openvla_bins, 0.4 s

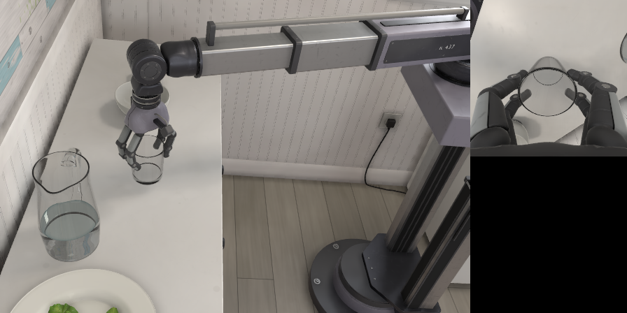R -204 -4 1139, -11 75 65, -74 37 -56, 61, tips 19 -40 147, 18 37 146, -18 37 147, -18 -40 146. Camera 857, 11 -75 -65

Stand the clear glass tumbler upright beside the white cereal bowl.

112 100 157 128 128 128 94 128 128 128 128 128 128 128 128 128 128 128 128
